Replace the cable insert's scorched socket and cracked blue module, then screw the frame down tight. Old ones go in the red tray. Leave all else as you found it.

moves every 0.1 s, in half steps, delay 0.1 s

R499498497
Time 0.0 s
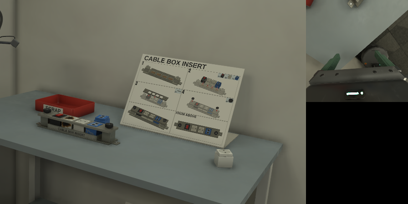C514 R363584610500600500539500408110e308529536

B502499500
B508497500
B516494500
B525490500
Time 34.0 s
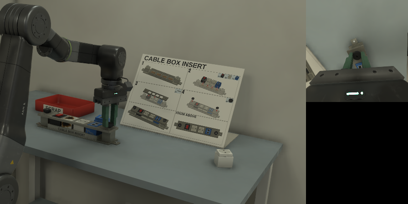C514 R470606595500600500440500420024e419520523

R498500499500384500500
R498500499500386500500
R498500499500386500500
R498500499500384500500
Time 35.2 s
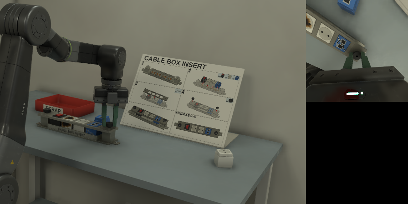C514 R470606595500600500595500532024e419520523

R498500499500384500500
R498498499500384500500
R498498499500386500500
R498496499502386501500
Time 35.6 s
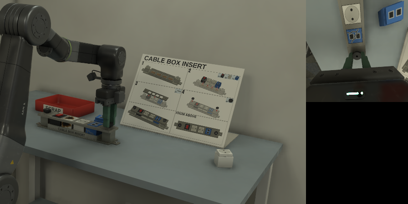C514 R470606595500600500538500592024e419520523

R498496499502386501500
R498494499500384500500
R499494497500392500500
R499496497502432501500
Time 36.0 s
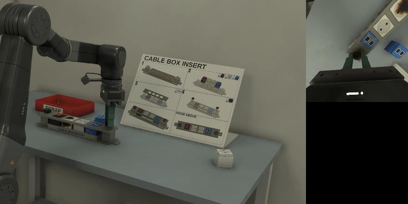C514 R470606595500600500457500590024e419520523

hold
R499498497500496500500
hold
R498496499
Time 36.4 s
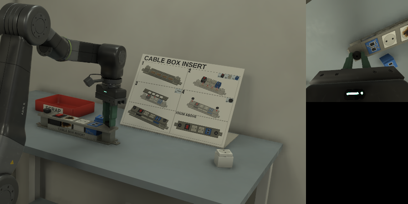C514 R470605595500600500432500573024e419520522

R498480499
R502464501500506500500
R512464519501530498500
R526480538500558500500
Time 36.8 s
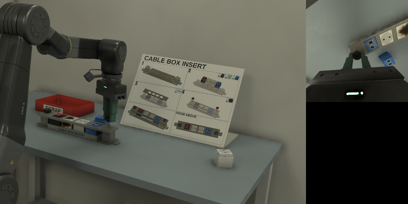C514 R470601596500600500435500576024e419520522

R539508560500582500500
R548530572500596500500
R548546572500594500500
R541552561503582499500
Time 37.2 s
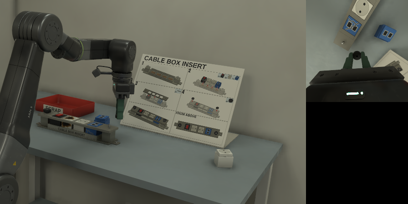C514 R479604609500600499490501600024e425525534

R524554537503552499500
R508554514501522498500
R500550500
R498540496
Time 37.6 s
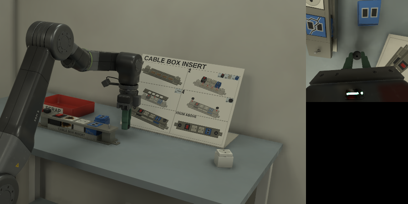C514 R483616616500600500522500597024e430532544

R499522497
R499508497
hold
hold
R499500497500500500518
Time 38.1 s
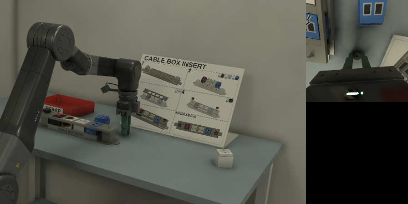C514 R483620616500600500522500598024e431532545

hold
hold
hold
hold
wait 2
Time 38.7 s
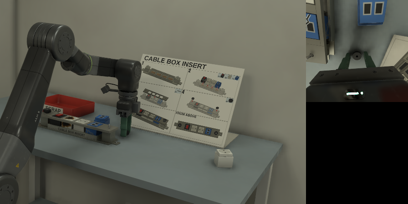C514 R483620616500600500522500598042e431532545

hold
R498474499
R497450498500506500500
R491432499502534501500
R485428503504564500500
R475434511513580498500
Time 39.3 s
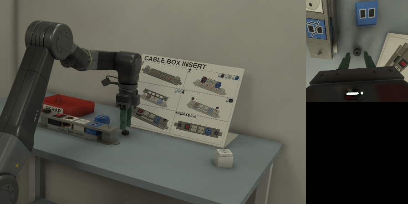C514 R483614616500600500527500596042e429531543

R468446519526582495500
R464466525539570493500
R464482530546556492500
R465492533548548493500
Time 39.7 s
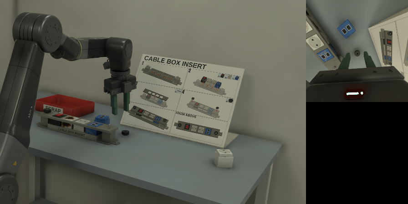C514 R476600620507598517577484562042e423525534

R464490534549548499500
R455490537552554507500
R446488540551560520503
R432488546542570539500
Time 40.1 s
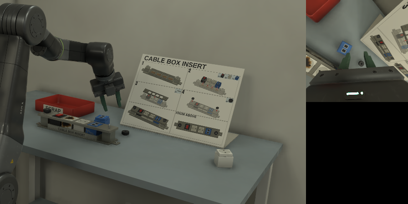C514 R468599628520587545593469520042e415520524

R420490546533578554500
R415494534522580561500
R415496518509580563500
R419496496493578559500
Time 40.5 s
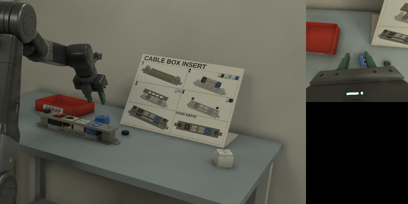C514 R452597637519582555593503462045e410519523

R423498481481574552500
R427496471477572547500
R426498468476574541500
R426498468473576535500
